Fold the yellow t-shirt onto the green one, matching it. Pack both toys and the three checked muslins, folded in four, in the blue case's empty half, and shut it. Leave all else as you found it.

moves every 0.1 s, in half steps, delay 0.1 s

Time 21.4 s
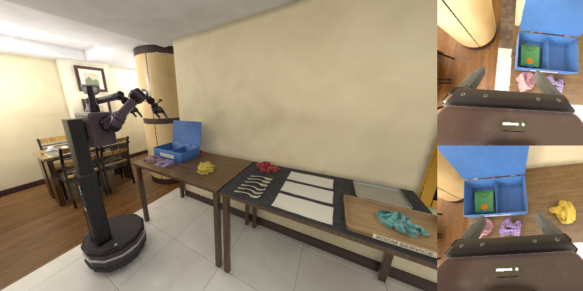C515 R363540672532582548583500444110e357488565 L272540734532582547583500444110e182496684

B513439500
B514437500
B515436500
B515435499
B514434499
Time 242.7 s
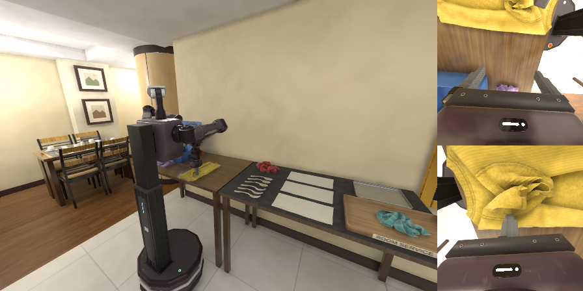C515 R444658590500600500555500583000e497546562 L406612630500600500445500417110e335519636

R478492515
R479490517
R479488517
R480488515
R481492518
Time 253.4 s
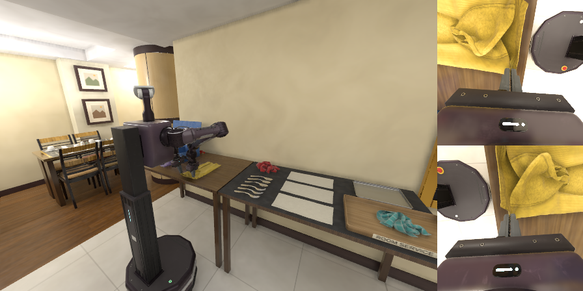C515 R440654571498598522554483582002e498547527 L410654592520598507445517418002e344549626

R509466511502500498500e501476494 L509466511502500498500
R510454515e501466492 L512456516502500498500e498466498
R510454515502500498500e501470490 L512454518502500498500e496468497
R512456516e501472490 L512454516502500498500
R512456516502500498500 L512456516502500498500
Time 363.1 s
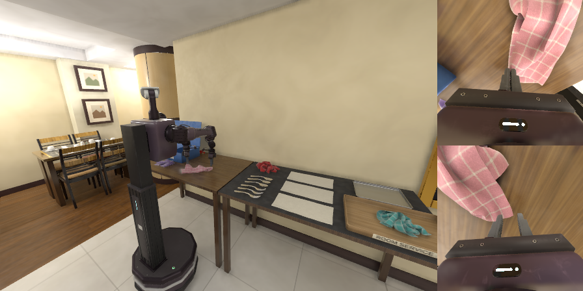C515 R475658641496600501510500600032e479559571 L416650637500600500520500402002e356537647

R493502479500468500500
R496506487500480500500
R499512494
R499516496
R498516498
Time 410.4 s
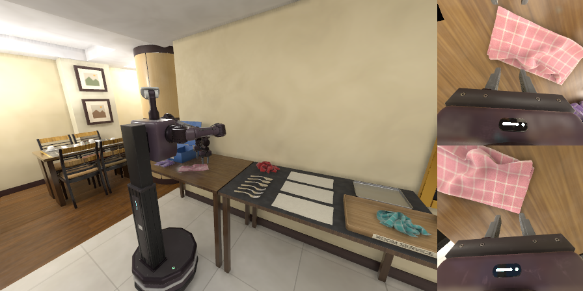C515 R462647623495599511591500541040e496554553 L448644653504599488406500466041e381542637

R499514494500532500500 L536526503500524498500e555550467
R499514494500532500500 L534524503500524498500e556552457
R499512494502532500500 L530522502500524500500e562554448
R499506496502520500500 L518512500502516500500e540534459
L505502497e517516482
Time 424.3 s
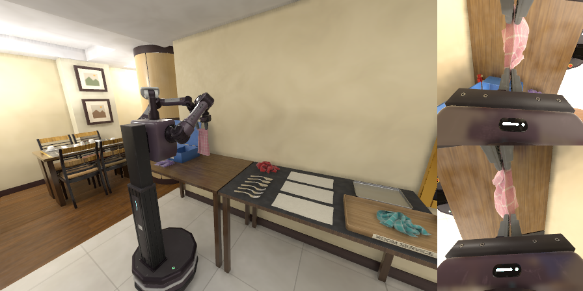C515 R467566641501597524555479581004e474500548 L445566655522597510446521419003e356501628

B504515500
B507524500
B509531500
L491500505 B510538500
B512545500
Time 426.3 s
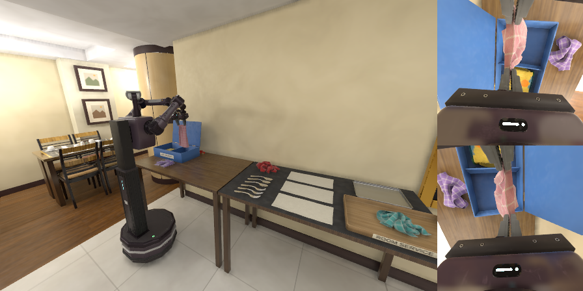C515 R399566720501597524554479581004e407500626 L377566733522597510446521419003e289501706

B502509500
hold
hold
hold
hold
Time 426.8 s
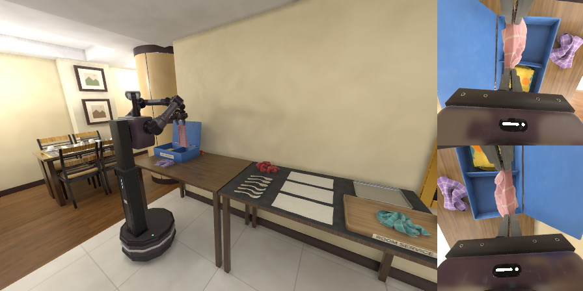C515 R398565720501597524555479581004e405500627 L377566734522597510445521419003e287501707

hold
hold
hold
hold
hold
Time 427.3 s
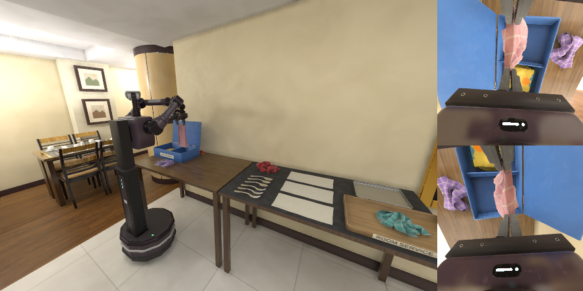C515 R398566721501597524555479581004e405500628 L376566734522597510446521419003e287501707

hold
hold
hold
R505528509 L505528511
R511558520498500502500 L511558522498500502500
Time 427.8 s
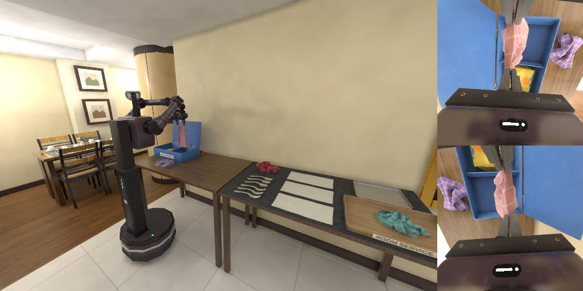C515 R398568721501597524555479581004e406501629 L377568735522597510446521419003e288502708

R514570528 L516570528
R514570528498498502500 L516568530498500502500
R513566524498498502500 L513564526
R508562517 L509560519500498502500
R498552500498500502500 L500550500498498502500
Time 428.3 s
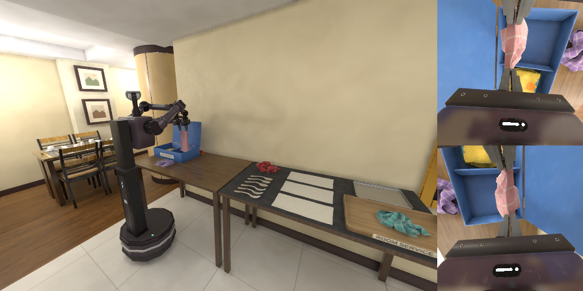C515 R402588729499598521554483582004e408511638 L381588743519598508445517418003e295511713

R491542481496500501500 L488542482496500501500
R485538474495500503500e508512503 L483538476495500503500e499514510
R483538476495500503500 L483540476495500503500e501512506
R483538476494500503500 L485540476495500503500
R483540476 L483540476495500503500
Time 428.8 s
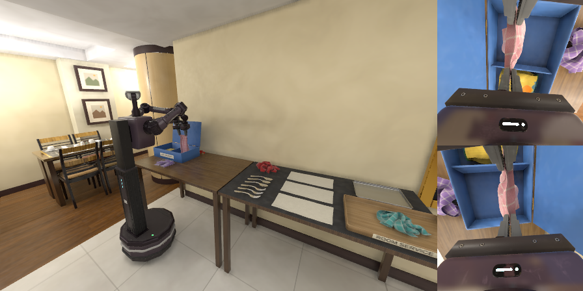C515 R399599724496599517555488583004e410514638 L378599738516599504445512417003e294515716

R482538471498500502500 L482536471496500501500
R481534465498498502500 L478534467
R477532463498498502500 L477532465498500502500
R477532465498500502500 L477532465
R479534465498500502500 L477534465
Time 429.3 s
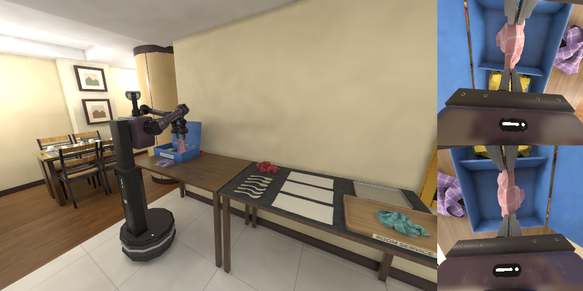C515 R393610716495599515555491583004e416518635 L372610730515599501445509417003e290519720

R479534465498500502500 L476534466498500500500
R479534465 L478534467498500502500
R476532466498500502500e508510497 L477534465
R477534465e506510501 L477532465498500502500
R479534465 L476532466
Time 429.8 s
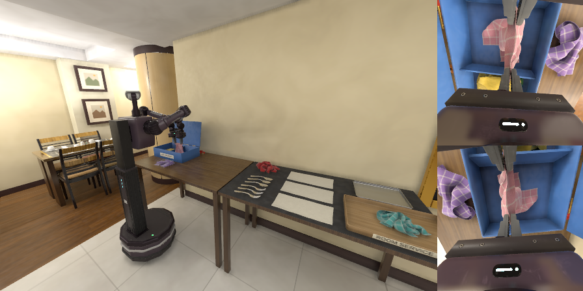C515 R387619707494599513555493583004e419522634 L366619720514599499444507417003e286523723

R479534465498500502500 L476534466
R479532465 L479534465498500502500e499512504
R479532465 L479534465
R480530467498498500500 L478530469
R487518480 L487518480
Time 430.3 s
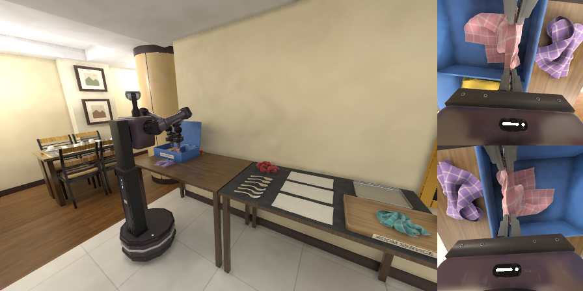C515 R381629698493599511555494583004e422526633 L360629712513599498444506417003e285527724

R493506491
L498500498
hold
L498498498
hold
R500498498
L500498500
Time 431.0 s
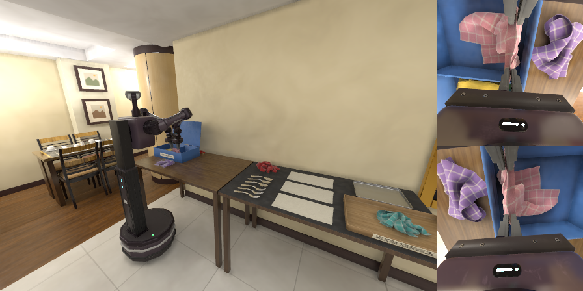C515 R381630697493599511555495583004e422527633 L360630711513599498444506417003e285528724

R500498498
hold
L498498498
hold
R503488505 L501486504
R513460520502500498500 L513460520502500498500
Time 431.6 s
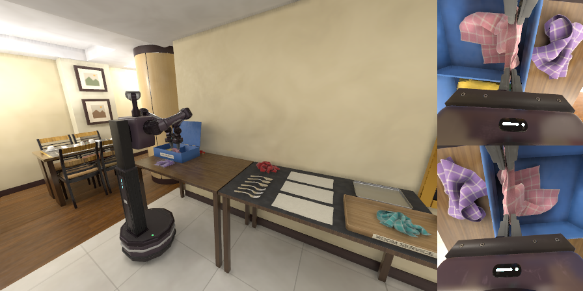C515 R381629697493599511555495583004e422526633 L360629711513599498444506417003e285527724

R522436531505500497500e491468493 L522436533505500497500
R525428536505500497500e487464494 L523428537505500497500
R523428537505500497500e484468498 L523428537504498499500
R523430535505500497500e484472498 L525430538504500499500
R525430536505500497500e484474500 L525430538505500497500
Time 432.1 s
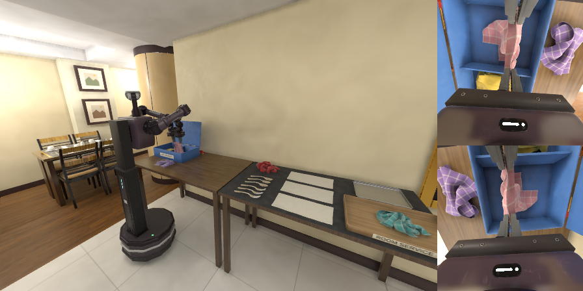C515 R388610707496599515555489583004e419517631 L367610722516599502445510417003e284519721

R525430538505500497500e481474504 L523430535506500497500
R522430533505500497500e479474503 L520428531506500497500
R515428522505500497500e480474497 L515428522
R508426513505500497500e480472495 L510428515504500499500
R507426511505500497500 L507426511505500497500
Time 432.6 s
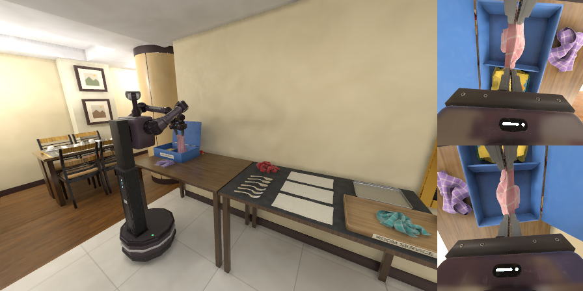C515 R394590716498598520555484582004e414509629 L372590730518598506445515418003e285511716

R507426511505500497500 L507426511505500497500
R509426511 L506426513504500499500
R511428512503500496500 L509428511504498499500e516470472
R509428511505500497500 L509428511504498499500e516470470
R507438509 L507438509504500499500e515478476
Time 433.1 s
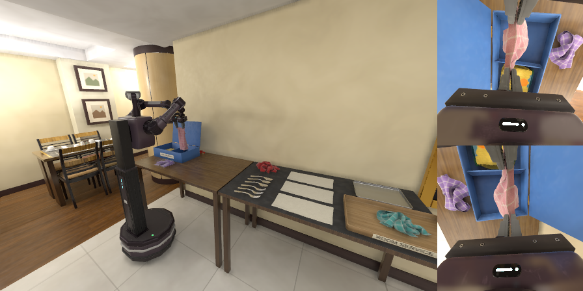C515 R396570719501597523554480582004e408502628 L375570734521597510446520418003e286502709

R502468502 L501466504
R500492500
R500500500
hold
hold
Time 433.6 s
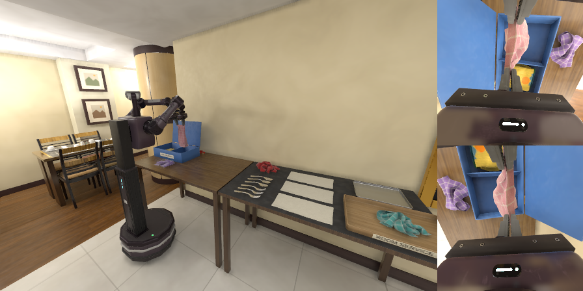C515 R397566720501597523554480581004e406500628 L375566735521597510446520419003e287501708

L499498496
R497498494 L499498496
L497500495
hold
hold
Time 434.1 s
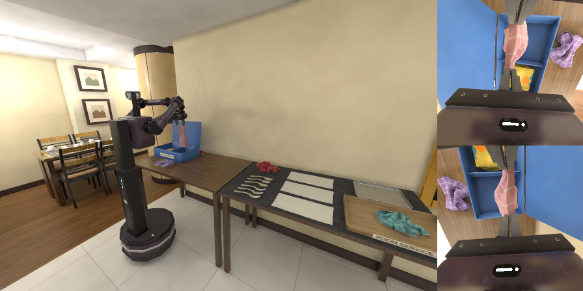C515 R396566720501597524554480581004e406500628 L375566734521597510446521419003e287501708

hold
B498497500
B495489500
B490478500
B486468500
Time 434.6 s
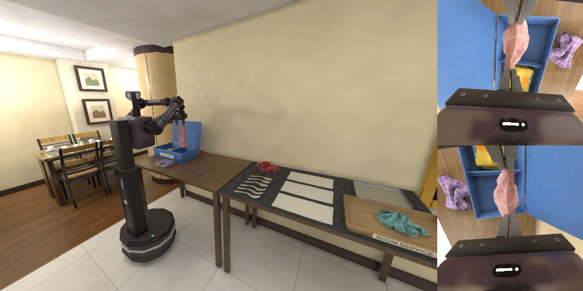C515 R398566717501597523554480582004e409500623 L377566731522597510446520418003e289501703

B482460500
B479453499
B476447499
B474443500
B474442500
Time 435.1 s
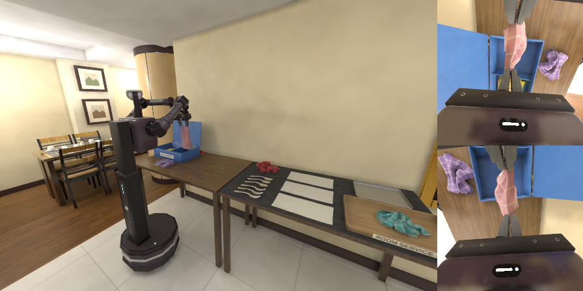C515 R415566690501597524554480581004e424500598 L394566705521597510446521419003e305501678

B474442500
B475444500
B476448500
R498500500 B478453499
B482460500
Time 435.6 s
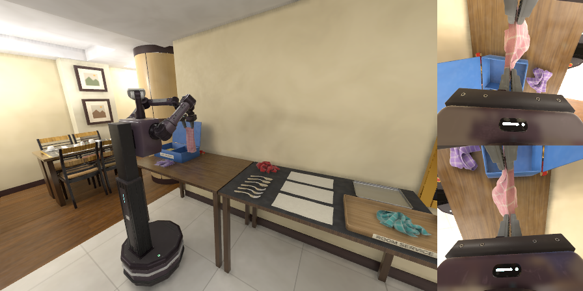C515 R433566661501597524555480581004e442500570 L412566676521597511445521419003e323501650

B486468500
B490477500
B494486500
hold
hold
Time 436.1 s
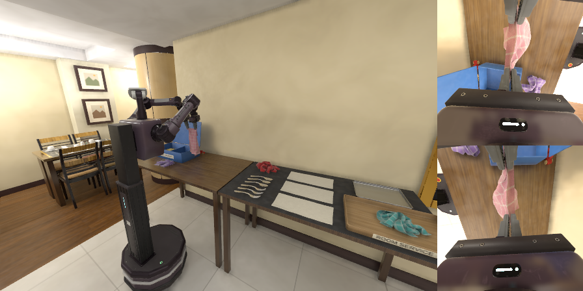C515 R440566651501597524555480581004e448500560 L418566666521597511445521419003e329501640

hold
hold
hold
hold
L501498496
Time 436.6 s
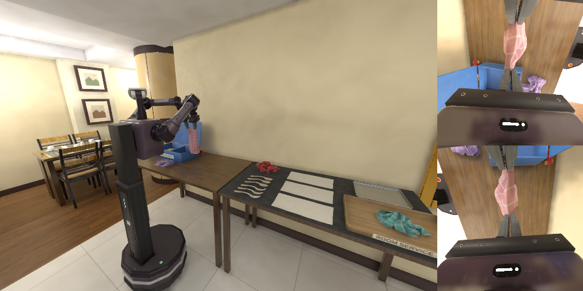C515 R439566652501597524555480581004e448500560 L418566666521597510445521419003e329501640

hold
hold
hold
hold
hold
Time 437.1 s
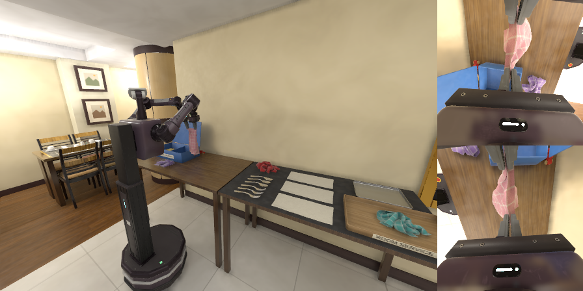C515 R439566652501597523555480581004e448500560 L418566666521597510446521419003e329501640

hold
hold
hold
hold
hold
